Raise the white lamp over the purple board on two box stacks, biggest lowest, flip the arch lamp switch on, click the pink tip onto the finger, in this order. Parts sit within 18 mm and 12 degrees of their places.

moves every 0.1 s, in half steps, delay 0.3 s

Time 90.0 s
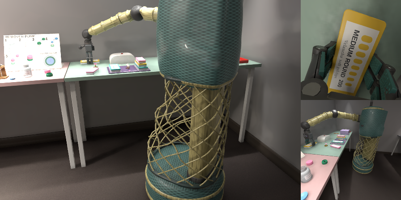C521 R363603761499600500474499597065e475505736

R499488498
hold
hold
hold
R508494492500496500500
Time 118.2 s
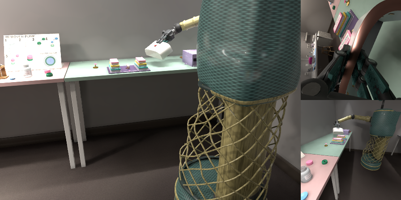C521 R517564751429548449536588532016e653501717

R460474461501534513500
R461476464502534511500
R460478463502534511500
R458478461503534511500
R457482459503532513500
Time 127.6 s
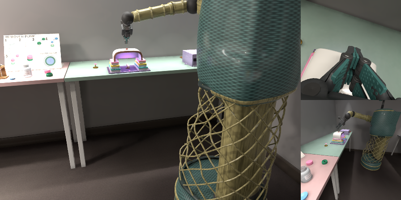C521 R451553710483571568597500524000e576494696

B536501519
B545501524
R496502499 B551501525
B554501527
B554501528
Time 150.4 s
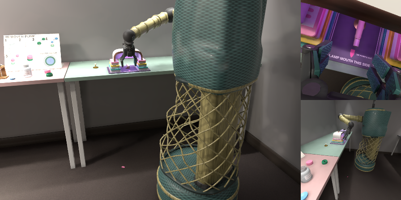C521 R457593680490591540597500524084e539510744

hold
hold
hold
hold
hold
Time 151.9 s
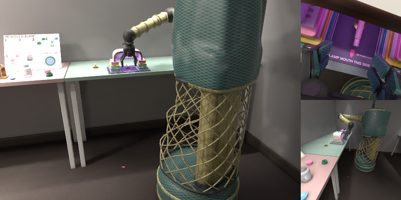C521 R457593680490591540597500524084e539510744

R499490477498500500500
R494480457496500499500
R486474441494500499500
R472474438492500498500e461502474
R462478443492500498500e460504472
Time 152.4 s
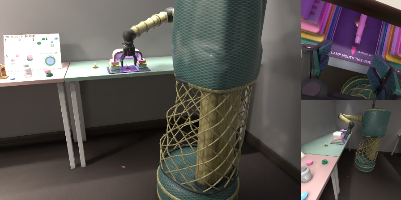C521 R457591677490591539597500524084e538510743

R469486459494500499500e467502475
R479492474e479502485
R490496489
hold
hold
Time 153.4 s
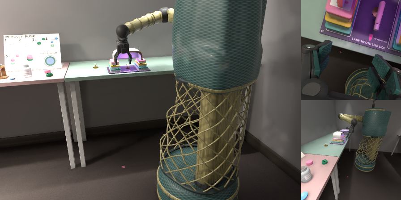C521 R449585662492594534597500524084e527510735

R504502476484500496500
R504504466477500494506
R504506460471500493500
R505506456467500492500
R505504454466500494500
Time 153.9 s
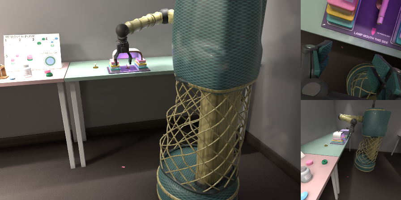C521 R449586658494597525597500524084e528512736

R506504452466500494500e511558505
R506504452465500491500
R505506454467500492500
R504506458469500492500
R504504460473500493510
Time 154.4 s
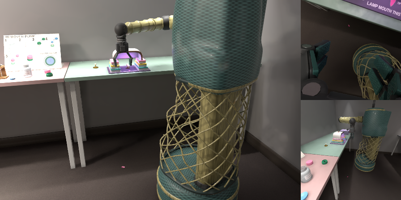C521 R451587645501600494597500524090e530524738

R503502472481500495500
R502500484488500497500
R500502492494500499500
hold
R500500500
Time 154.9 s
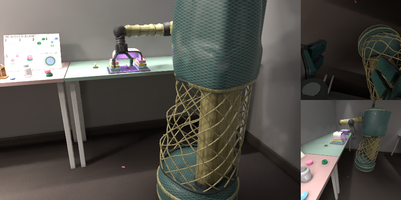C521 R452587636507596471597500524100e532537738

hold
hold
hold
hold
hold
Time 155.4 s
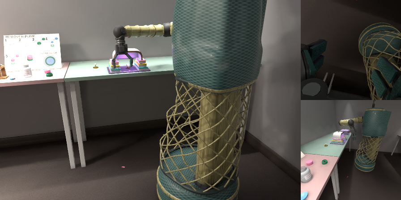C521 R452588635507595470597500524100e533538738

hold
hold
hold
hold
hold
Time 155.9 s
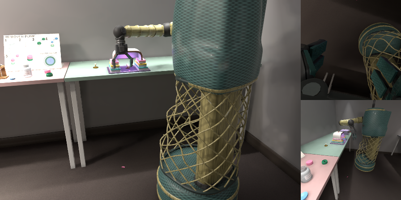C521 R452588635507595470597500524100e533538738

hold
hold
hold
hold
hold
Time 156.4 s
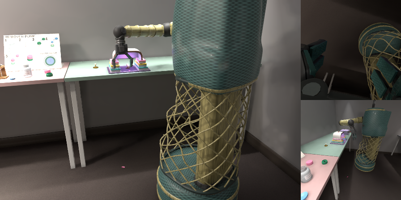C521 R452588635507595470597500524100e533538738

hold
B497500504
B490500513
B482500525
R501498494 B473499537
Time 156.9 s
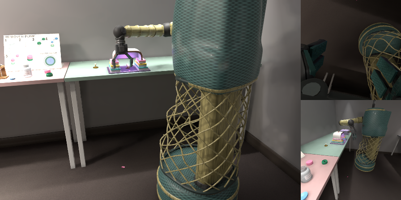C521 R452588635508595470597500524100e533538738

B464498549
R501498496 B457498558
R501498496 B452497563
B448497570
R501500496 B445496573
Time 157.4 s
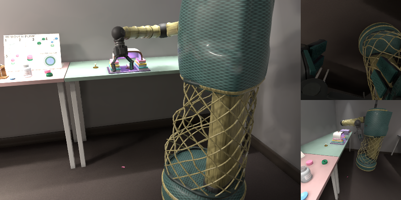C521 R455588612511595470594500535100e523538723

B444496574
B445496572
B448497568
B453497562
B459498555
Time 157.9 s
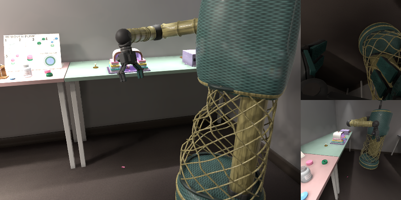C521 R476588553519595475579500561100e510538683

R500500502 B465498546
B473499535
B483499522
R497500503498500500500 B492499511
R495502505
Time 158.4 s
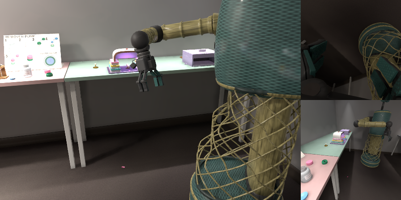C521 R503588516524595480564500577100e507538648

hold
hold
hold
hold
hold
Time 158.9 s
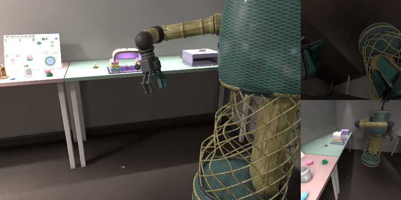C521 R506588512524595480562501578100e508538643

B500500500
R500502500
R500508500e500508500
R500514500e500516500
R500520500e500522500
R500526498e500526500
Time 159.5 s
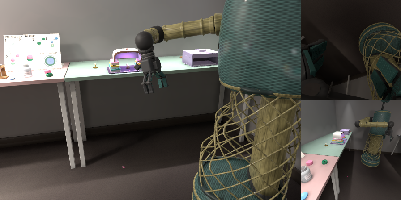C521 R506588512524595480562500579100e508538643

R500534498e500532500
R500538500e500536500
R500544500e500540500
R500546500e500544500
R500546500e500546500
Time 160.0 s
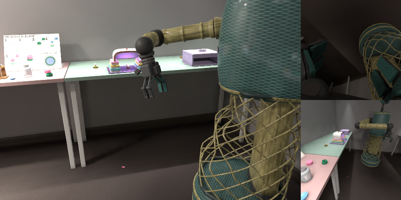C521 R506595512524595480562501579100e508545643

R500546500e500546500
R502544500e500544500
R502542500e500544500
R500542500e500544500
R500544500e500544500
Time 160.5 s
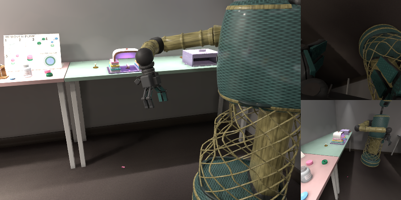C521 R506607512525595480562500579100e508557643

R500544500e500544500
R500542500e500544500
R500542500e500544500
R500544500e500544500
R500546498e500544500
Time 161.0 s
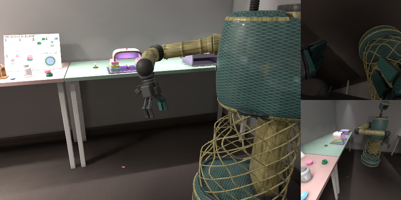C521 R506620512524595480562500579100e508569643

R500542498e500542500
R500538500e500540500
R500538500e500538500
R500538500e500538500
R500538500e500538500
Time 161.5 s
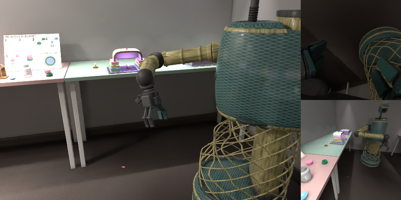C521 R506631512525595480562500579100e508582643

R500538500e500540500
R500538500e500540500
R500538500e500538500
R500538500e500538500
R500538500e500538500
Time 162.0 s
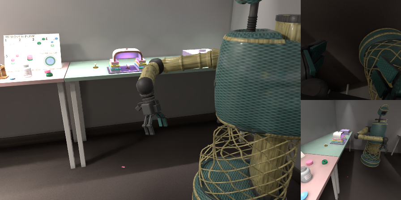C521 R506642512524595480562500579100e508592643

R500538500e500538500
R500536500e500536500
R502536500e500536500
R500540500e500538500
R500538498e500540500
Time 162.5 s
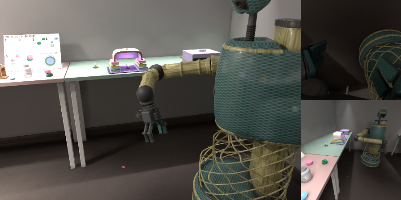C521 R506652512525595480562500579100e508603643

R500538498e500538500
R500536500e500536500
R500536500e500536500
R500536500e500536500
R500534500e500536500
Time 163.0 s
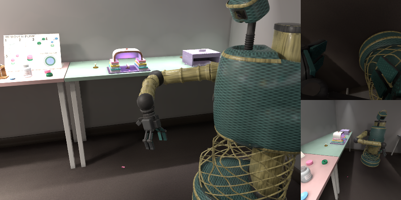C521 R506664512524595480562501579100e508613643

R500536500e500536500
R500538500e500536500
R500536500e500536500
R500534500e500536500
R502536500e500536500
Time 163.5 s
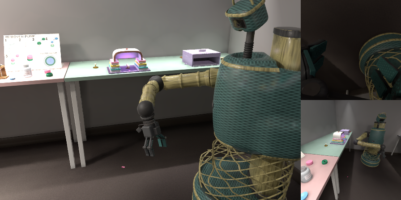C521 R506674512524595480562500579100e508623643

R500534500e500536500
R500530500e500534500
R500524500e498530500
R500518500e498522500
R500510500e500510502
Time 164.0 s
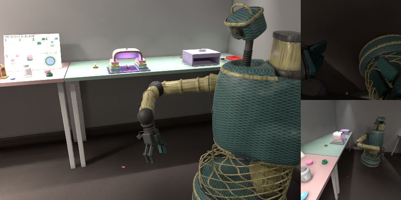C521 R506684512524595480562500579100e508633643

Re500506498
hold
hold
R500504500
R500512500e500508500
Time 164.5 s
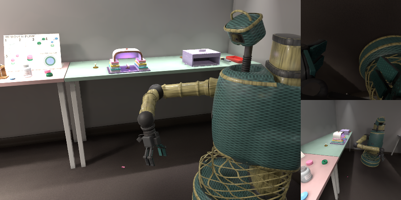C521 R506687512524595480562501579100e508638643

R500524500e500520500
R500534500e500532500
R500542500e500540500
R500550500e500546500
R500550500e500546500
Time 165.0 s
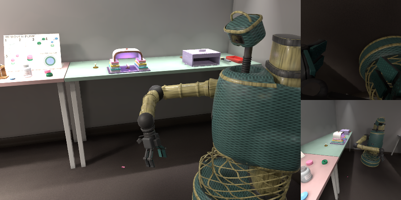C521 R506689512524595480562500579100e508641643

R500546498e500546500
R500542498e500544500
R500540500e500542500
R500540500e500542500
R500542500e500542500
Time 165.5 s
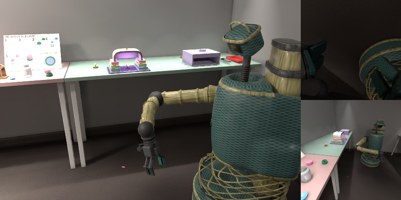C521 R506703512524595480562500579100e508653643

R502542500e500542500
R502542500e500542500
R500540500e500542500
R498542500e500542500
R500542500e500542500
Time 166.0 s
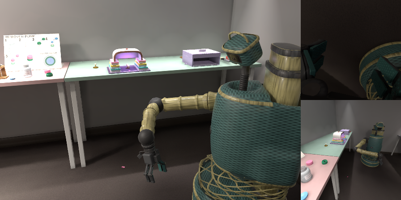C521 R506715512524595480562500579100e508665643

R500542500e500542500
R500540500e500542500
R500540500e500540500
R500534500e500536500
R500522500e498528500
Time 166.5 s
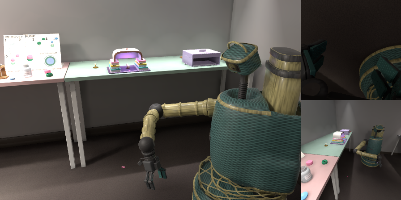C521 R506727512524595480562500579100e508676643

Re499514498
hold
hold
hold
hold
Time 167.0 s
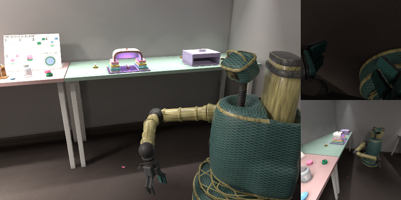C521 R506734512525595480562500579100e508685643

R495506511
R489512526501498502500
R478520548501496502500
R469526569501494502492
R464532582503494505500e525506566
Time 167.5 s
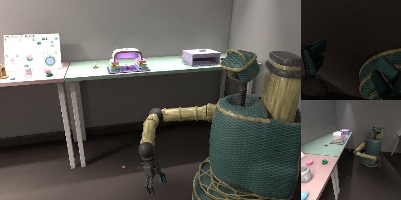C521 R506734513524595480562500579100e508685643

R460532587503494505500e528508564
R459534591503494505500e531506567
R459536591503494505493e530504561
R460536589505494505500e529502557
R460534589505492505500e530504553
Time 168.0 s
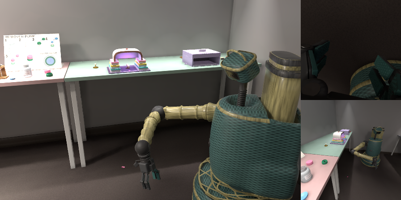C521 R497741532522596483558501582092e514686658

R460534589503492505500
R460536589503494505493
R460534589505494505500
R459532591505494505500
R460534589502494507500e533506543
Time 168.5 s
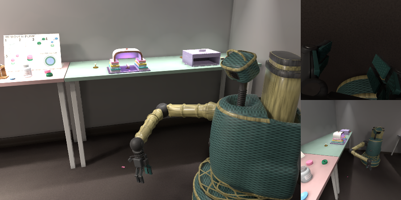C521 R486751557518597487552502585085e523687675

R460536589502492507493e532508539
R460536589505492505500e527502533
R458534589505494505500e527504531
R460536589503494505500
R459534591503494505493
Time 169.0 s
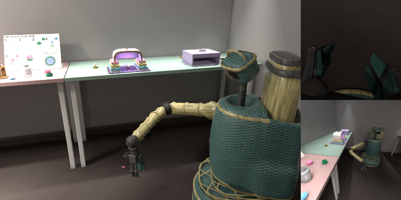C521 R474761581514599490546502589070e531687687

R460534589504494507500
R460536589504494507500
R460536589503492505500e522510520
R460536589503492505493e520512517
R460536589505494505500e519510515
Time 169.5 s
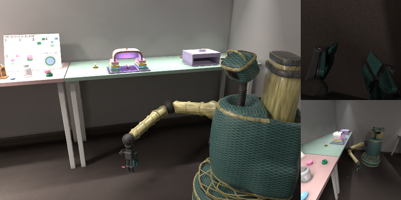C521 R462771606509599494541502591064e538688695

R458532589504494507500
R460534589502494507500
R460534589503494505500
R463534584503494505500
R468530572503494505493
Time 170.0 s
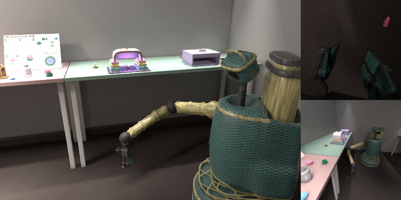C521 R451781631505600497535501594057e543690699

R477522554503496505500
R484512531503498505500e504510501
R492504515
hold
hold
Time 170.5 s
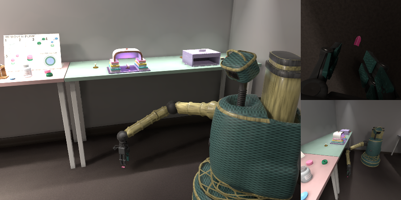C521 R441789652501600499529501596050e544692699

hold
R493504502500500500493
R482512506500502500478
R471522509500504500500
R466530514500504500500
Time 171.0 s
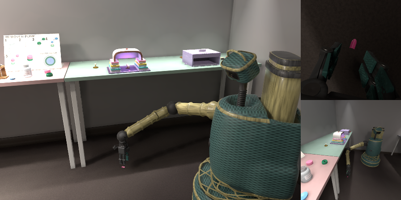C521 R440790654500600500529500596050e545693700

R470526511
R480518507502502500500
R489508503
hold
hold
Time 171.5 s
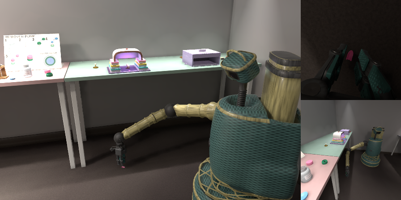C521 R433796657500600500531500595028e540697694

hold
hold
R500508500
R500518502
R500524502500498500500
R500524500
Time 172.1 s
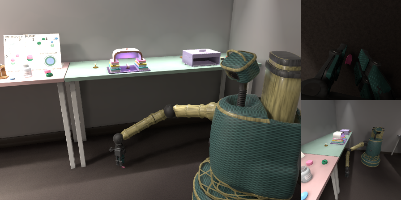C521 R432797657500600500532500595028e539697692

R500520498
R500514500
hold
hold
hold
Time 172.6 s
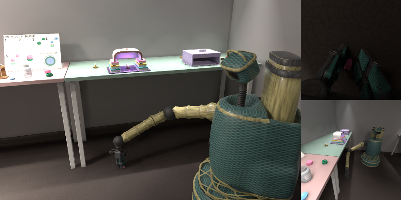C521 R432803657500600500531500595028e538700690

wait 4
R500500502
R500502502
hold
hold
hold
